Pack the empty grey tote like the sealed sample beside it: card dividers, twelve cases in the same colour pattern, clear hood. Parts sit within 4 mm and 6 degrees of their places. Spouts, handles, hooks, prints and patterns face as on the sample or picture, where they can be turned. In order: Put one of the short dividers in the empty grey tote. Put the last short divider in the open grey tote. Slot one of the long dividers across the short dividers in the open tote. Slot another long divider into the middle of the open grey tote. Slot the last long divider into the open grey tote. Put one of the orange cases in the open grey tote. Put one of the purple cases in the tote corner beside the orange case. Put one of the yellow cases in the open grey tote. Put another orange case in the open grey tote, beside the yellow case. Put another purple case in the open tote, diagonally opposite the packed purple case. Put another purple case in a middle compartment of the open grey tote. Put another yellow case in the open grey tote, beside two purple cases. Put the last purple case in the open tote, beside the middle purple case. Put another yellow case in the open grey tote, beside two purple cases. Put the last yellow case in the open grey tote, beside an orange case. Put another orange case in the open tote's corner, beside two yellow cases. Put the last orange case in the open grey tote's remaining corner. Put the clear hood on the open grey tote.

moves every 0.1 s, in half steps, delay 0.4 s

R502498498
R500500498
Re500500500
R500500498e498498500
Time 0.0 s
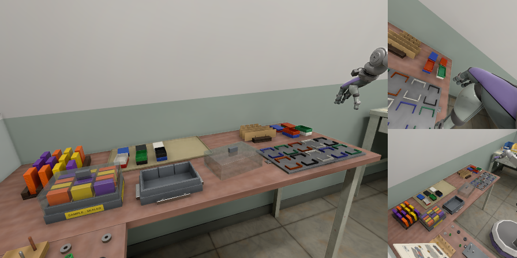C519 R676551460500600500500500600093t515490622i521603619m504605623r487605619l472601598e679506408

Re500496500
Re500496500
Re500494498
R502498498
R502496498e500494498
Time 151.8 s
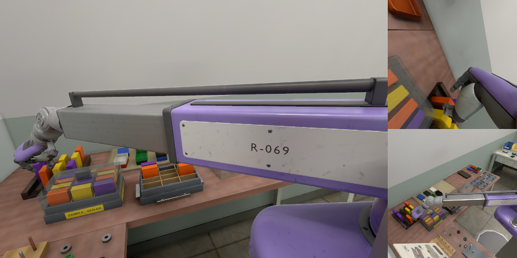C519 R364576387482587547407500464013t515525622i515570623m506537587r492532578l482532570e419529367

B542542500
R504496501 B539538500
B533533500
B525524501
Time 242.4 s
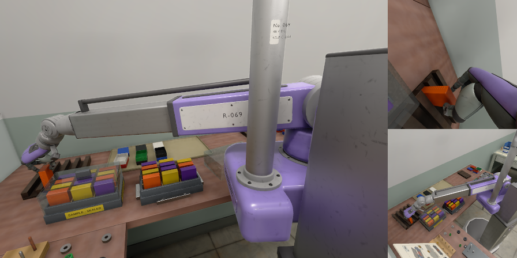C519 R350587404482586547407500463010t515527622i515568623m506536586r492531578l482532570e409539389

Rt501506498i501495499m500499499r500500498l500500499
Rt501510496i501490498m500498496r500499496l501499496
Rt502512496i502488498
R502490500t501511496m500498496r500499496l502499496
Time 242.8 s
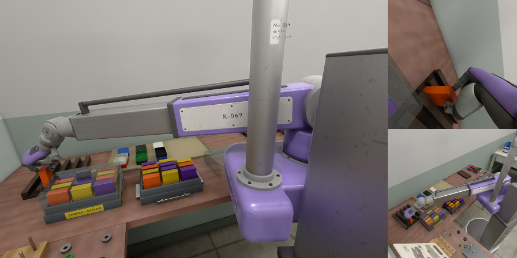C519 R350588404482586547407500463005t515530622i515565622m506536586r492531578l482532570e409540389

R502478500m500498496r500499496l501500496
R502460500m501499496r500499496l501500496
R502444500m501499496r500499496l501500496
R511426504500494500500m500499496r500499496l501500496
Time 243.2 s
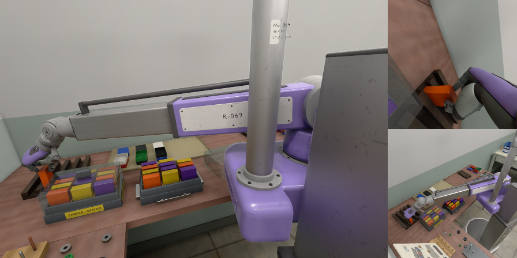C519 R350588404482586547407500463003t515531622i516564622m506535583r492530575l483531566e409539389

R527416509500482500500t501512496i501491498m500499496r500499496l500500496
R552424518500470500500m500499496r500499496
R574448526500462500500m500499496r500500496l500500498
R589470533500458500500
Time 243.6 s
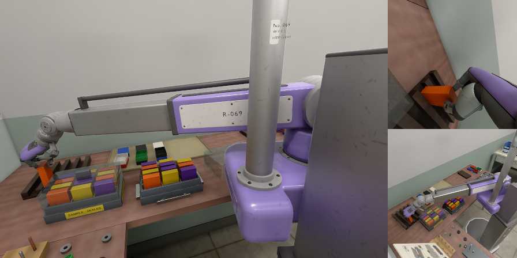C519 R350580404481586547407500463002t515530622i516563622m507533578r492529570l484531561e410531389

R595486534498456500500m500500497r500500497
R593492534498456500500
R591494533498456500500
R589494533500456500500
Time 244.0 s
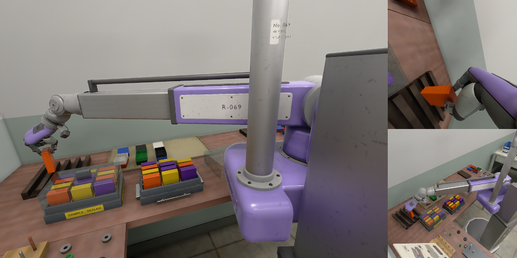C519 R360568407473586543416500446002t515530622i516563622m507532573r492528566l483531557e423522399

R586494532500456498500
R584494532500456498500
R584494532500456498500
R586494532498456498500
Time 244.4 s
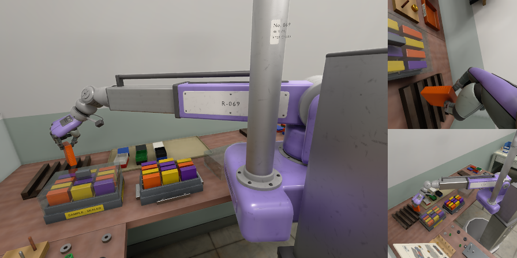C519 R377566413461586532435499424002t515530622i516563622m507532571r492528565l483531556e438521412

R584492532498456498500
R584494532498456498500
R586494532500456498500
R587494533500456498500
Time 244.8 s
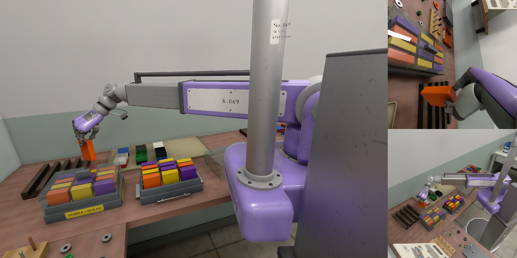C519 R395565419453586519463500407002t515530622i516563622m507532571r492528565l483531556e448520424

R589494533500456498500
R593494536500456498500
R595494536500458498500
R591494533500460498500
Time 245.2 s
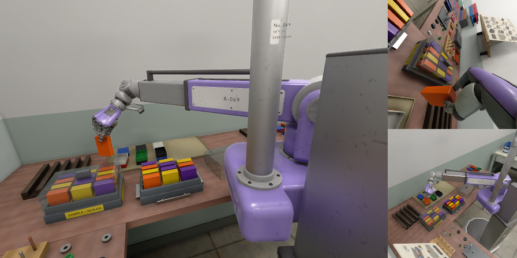C519 R408564424450586507487500401002t515530622i516563622m507532571r492528565l483531556e456519436

R582494530498466498500
R561496522498476498500
R532498512
R511500504501496496500
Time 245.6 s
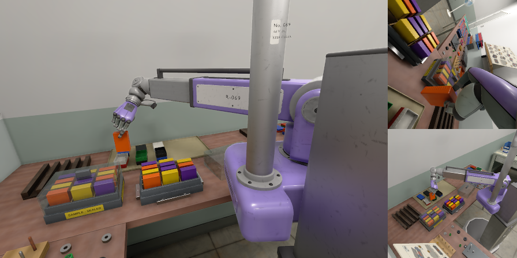C519 R425563430449586493515500401002t515530622i516563622m507532571r492528565l483531556e464518446

hold
hold
hold
B497493500
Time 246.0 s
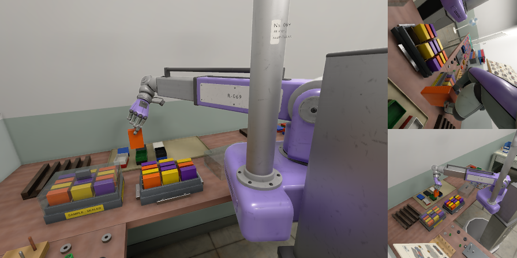C519 R435562433451586485528500404002t515530622i516563622m507532571r492528565l483531556e468517450

R502498498 B493481500
B489466500
B486455500
B482447500
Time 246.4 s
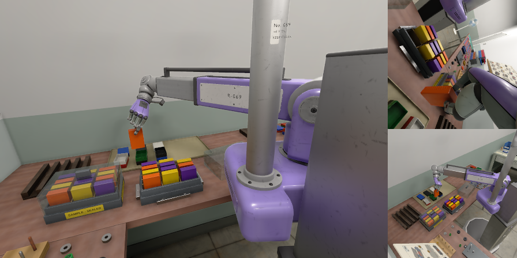C519 R435562433452587485529500404002t515530622i516563622m507532571r492528565l483531556e468517449

B480442500
B480441500
B481442500
B483449500
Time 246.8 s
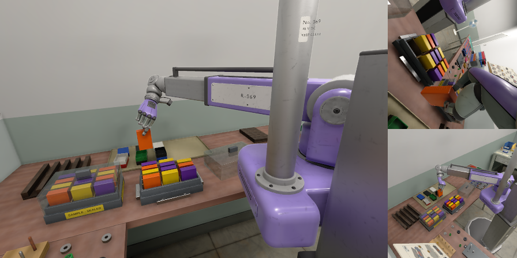C519 R451562428452587485529500404002t515530622i516563622m507532571r492528565l483531556e486517443

B486457500
B490469500
B494482500
hold
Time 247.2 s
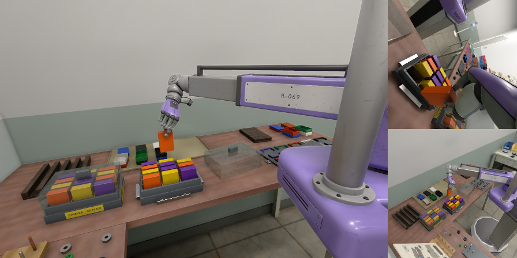C519 R475562420452587485529500404002t515530622i516563622m507532571r492528565l483531556e509517435

hold
hold
Rt502512496m500501499r500501498
hold
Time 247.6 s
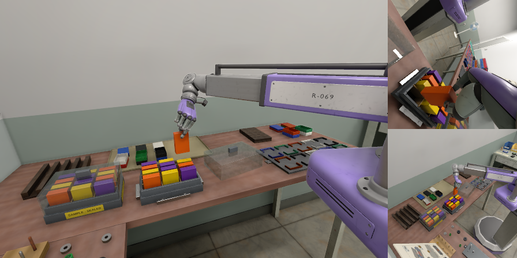C519 R486562416452587486529500404002t515530622i516563622m507532571r492528565l483531556e518517432

hold
hold
R498510502496500499500
R495524505492502499500
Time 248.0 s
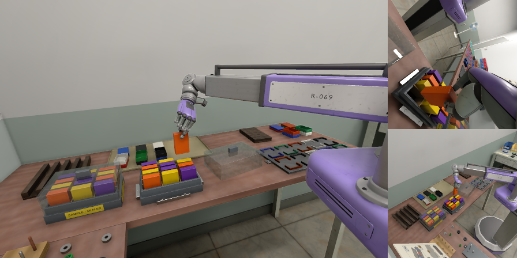C519 R485562416452587485529500404002t515530622i516563622m507532570r492529564l483531556e518517432

R495538507488502498500
R497544504490502498500
R500542502494502499500
R502534500
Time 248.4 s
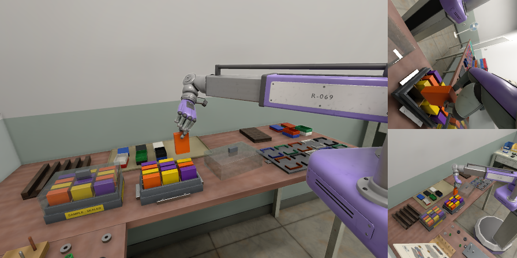C519 R485563416453587484529498404002t516530622i516563622m507533570r492529564l483531556e517520434

R502518498
R502506498
hold
hold
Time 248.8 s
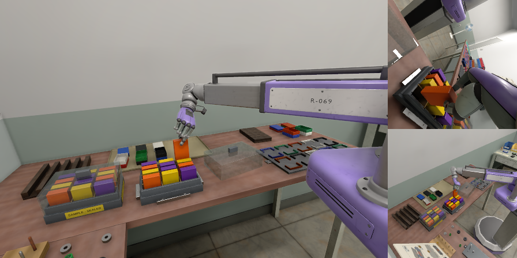C519 R484572417454586480527492404002t516530622i516563622m507533570r492529564l483531556e516528436

R502504502498498502500
R503512507496496501500
R503518507
R502522502
R502532498t501510497i501492499
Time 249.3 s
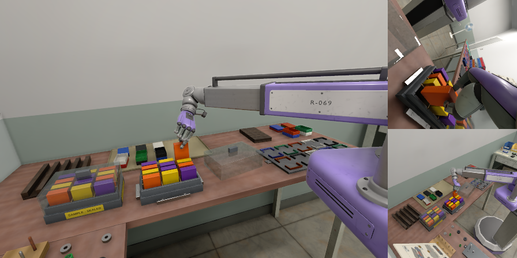C519 R484573417453586480527492404002t516530622i516563622m507533570r492529564l483531556e516529436

R503540496i501493498
R503540496
R503536496t501509497i500494499
R503530496504500501500
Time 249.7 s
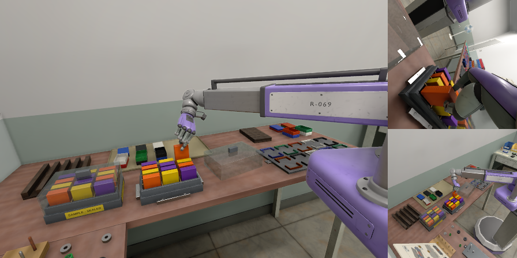C519 R484579418454586478529491405002t516530622i516563622m507533570r492529564l483531556e515534438

R503522496t501507498i501495499
R503514496504500503500t500502500i500498500r500500499
R503508496t500499500i501500500r499500500
R502502500502500500500i500501500r499500500
